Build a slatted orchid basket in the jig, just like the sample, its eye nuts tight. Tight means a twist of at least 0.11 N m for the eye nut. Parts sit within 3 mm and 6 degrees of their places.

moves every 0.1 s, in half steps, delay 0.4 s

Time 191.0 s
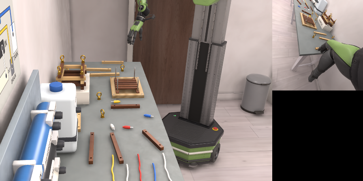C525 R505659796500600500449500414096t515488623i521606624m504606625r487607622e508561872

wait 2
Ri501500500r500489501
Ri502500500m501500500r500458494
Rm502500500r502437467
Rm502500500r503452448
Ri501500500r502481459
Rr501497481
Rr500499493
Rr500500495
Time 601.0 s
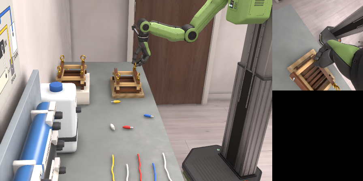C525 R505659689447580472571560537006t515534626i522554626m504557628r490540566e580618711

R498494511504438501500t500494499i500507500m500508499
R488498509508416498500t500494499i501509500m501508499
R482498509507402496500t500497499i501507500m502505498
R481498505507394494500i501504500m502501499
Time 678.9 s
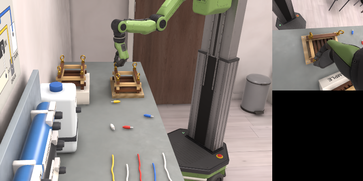C525 R478658683458583537562556445004t516535625i522556626m504554625r490540566e533607724

R487500506502614502500
R487502508502614500500
R489502511502614498500
R490502513504614497500
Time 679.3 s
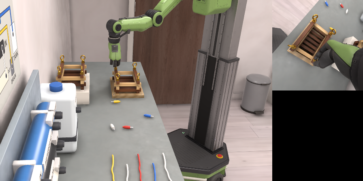C525 R478658682498582557503557418005t516535625i522555626m504554625r490540566e528600722

R492502513504612497500
R496502516504612498500
R498500516502610500500
R502500514502610500500
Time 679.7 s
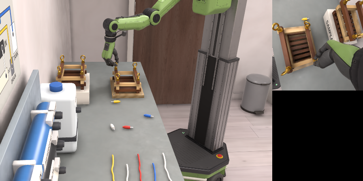C525 R477658682541582540442558443005t516535625i522556626m504554625r490540566e525599725

R505502513500610502500
R509502511500608502500
R511500509498606500500
R511502505498606500500
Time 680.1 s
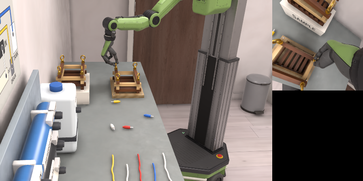C525 R476658683558581498419558504005t516535625i522555626m504554625r490540566e526604729

R512502503496606500500
R514500500496606500500
R512500497496606498500
R513502495496604498500
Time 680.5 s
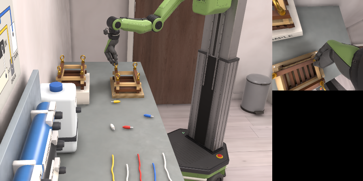C525 R476658685538582457445557561005t516535625i522555626m504554625r490540566e531612735

R511502493494600497500
R511500491496584498500
R507500491496564498500
R503500492498536500500
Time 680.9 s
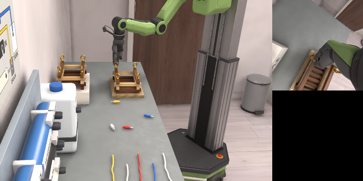C525 R476658686497581441503559581005t516535625i522555626m504554625r490540566e536617736

hold
hold
hold
R500498498500494502500t498503499i499495498m500500501
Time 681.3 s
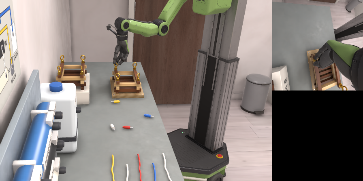C525 R477658685464580452550560562005t516535625i522555626m504554625r490540566e539617734

R500496500500490502500t501500500i500499500m500499500
R503490504500486502500t500499500i500501500m500502500
R505484509500480504500t500498500i500503500m500503500
R501488510499460506500t499497500i499504500m500505500
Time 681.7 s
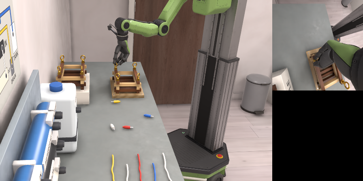C525 R477658685462580453554560559005t516535625i522555626m504554625r490540566e539617734

R493494509502438504500t500494499i500510499m500508500
R485498504506416503500t500494499i501509499m501508500
R480498500508402501500t500497499m501506500
R480500498508396499500t499499500i501502500m501503500
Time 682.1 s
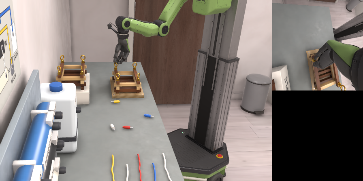C525 R478656686467579448544561566010t516532626i522557626m504556625r490540566e540618735

R481498494506394499500i501500500m501502500
R483498490504392498500
R485498488502392498500
R488500486502392498500
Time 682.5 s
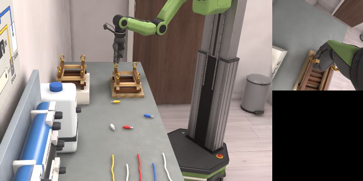C525 R476656686502581441495559581024t516527624i523567625m505565625r490540566e537617737

R490500485500392498500
R494500481500390496500
R498500480498388496500
R502500480496386500500
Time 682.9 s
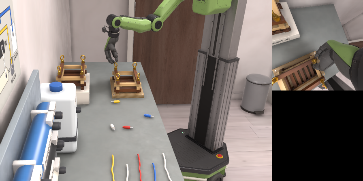C525 R475655685543582462440557556025t515527625i524567625m506566625r490540566e529611734

R508498483496386503500
R512498483496386503500
R516498486496386503500
R518500488498386502500
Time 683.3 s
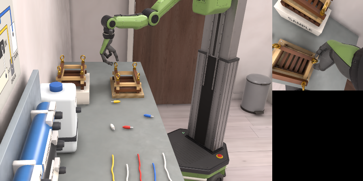C525 R474656683559580506420559495025t515527625i524567625m506567625r490540566e524601728

R519502490500384500500
R519498494500384498500
R520498498500386496500
R520500504498386498500
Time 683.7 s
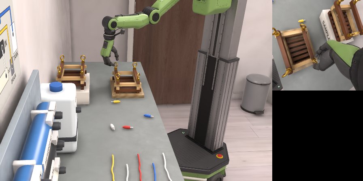C525 R476655681534582545450557435025t515527625i524567625m506567625r490540566e524597724

R519500510496388500500
R516500514496388502500
R512500516496390502500
R510500517496392503500
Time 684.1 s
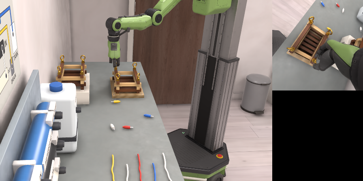C525 R478655681491582556516557419025t515527625i524567625m506567625r490540566e528599721

R506502521496392503500
R501502522497392506500
R496502520497396506500
R492506515499412506500
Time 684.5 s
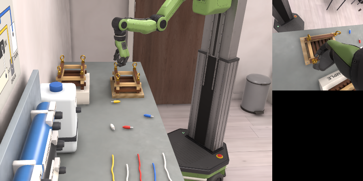C525 R480655683453584529570555454025t515527625i524567625m506567625r490540566e535608724

R489510511502430504500
R485514504502452504500
R486514498500470502500
R492510499500486502500
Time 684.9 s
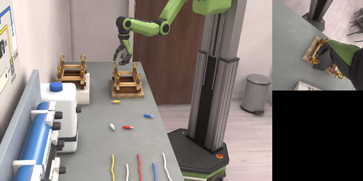C525 R480656685444581485581558513025t515527625i524567625m506567625r490540566e540615729

hold
R500500502500500500500
hold
R500500500t501509500i497493500m498493500
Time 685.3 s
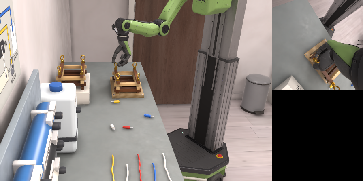C525 R478658685450580468571559537025t515527625i524567625m506567625r490540566e540617732

Rt501512500i498493500m498492501
Ri499493500m498492501
Rt500508499i500493499m500492499
Rt500511497m500490498
Rt500514496i499496500m500489497
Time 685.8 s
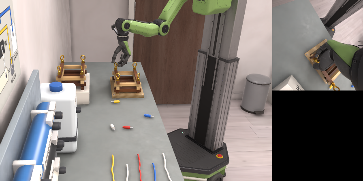C525 R477658685450580468571560538021t515529625i523565626m505565625r490540566e540617732

Rt500517494i499493499m500488496
Rt500519493m501487494
Rt499519493i499491498m502488493
Rt498521492i499489497m502490494
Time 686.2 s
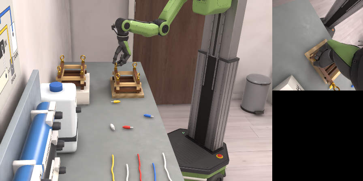C525 R478658685450580468571560538007t516535626i522557625m504558627r490540566e540617732

hold
hold
R498502496500518500500
R499502494500540498500
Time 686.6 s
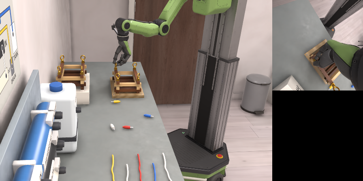C525 R478658685450580468571559538005t516536625i521556627m503554626r490540566e540617732

R499502490500570498500
R497502488500594496500
R496502485502606496500
R494502485502608496500
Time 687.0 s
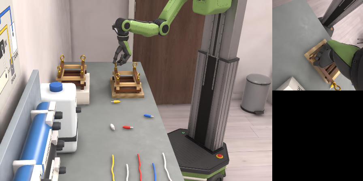C525 R478658685448581473575559531004t516535626i520555627m504553625r490540566e540616731

R492502487504608497500
R489502491504610498500
R487502492504612498500
R487502494504612498500
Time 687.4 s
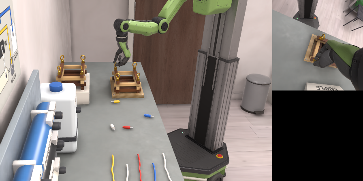C525 R478658684445583511580556479004t516536625i520556627m504553625r490540566e537612727

R484504498504612500500
R484502502502614502500
R483502504500614504500
R485502506500616502500
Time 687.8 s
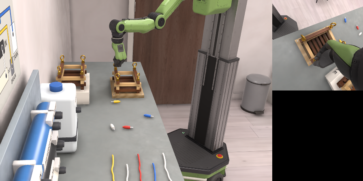C525 R478658683472583549542556429004t516536625i520556627m504552625r490540566e532605723

R487502510502616500500
R488504513502612498500
R490504513504598498500
R494502513504584497500
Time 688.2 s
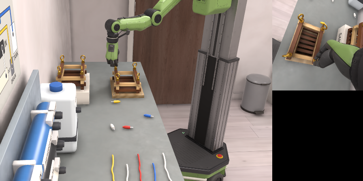C525 R477658682516582555477557421004t516536625i520556627m504552625r490540566e527600722

R497502512504572497500
R499504512504562498500
R501502510502548498500
R503502508502534498500
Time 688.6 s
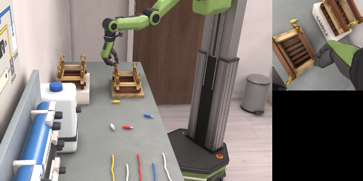C525 R476658682550582529429558459004t516536625i520556627m504553625r490540566e525600725

R503502504502520498500t495508497i500493497m500503501
Rt495511496i500495498m500504502
R504502502t496515495i500497499m500506503
Rt496519493i500498499
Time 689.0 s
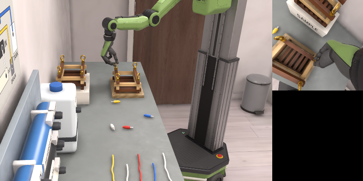C525 R476658683558581508420559491004t516535625i520555627m504553625r490540566e525602728

Rt497515495i500498499m500501500
Rt499504499i500498499m500498499
Rt500497500i500499500m500499499
Rt500496500i499500500m500501499
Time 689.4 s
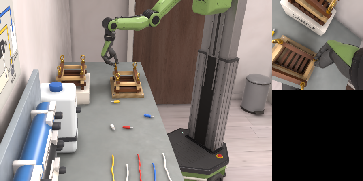C525 R476658683559581505419559496007t515536625i521557627m504558627r490540566e525602728

Rt500496500i499502500m499503500
Rt500496500i499504500m499504500
Rt500493499i501510499m501508500
Rt500495499i503507499
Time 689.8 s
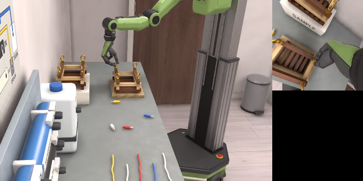C525 R476658683559581505420559496009t515534625i521558627m504557626r490540566e525602728

Rt500498499m502504499
Ri502501500
Ri501500500m501500500
R502498498m501500500
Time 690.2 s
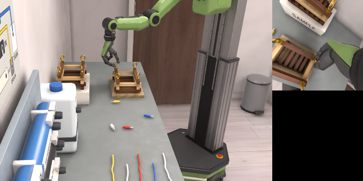C525 R476659683559580505420559496022t515528625i520565626m504564626r490540566e525602728

R504498497
hold
hold
hold
Rt501514500i498493500m498491500
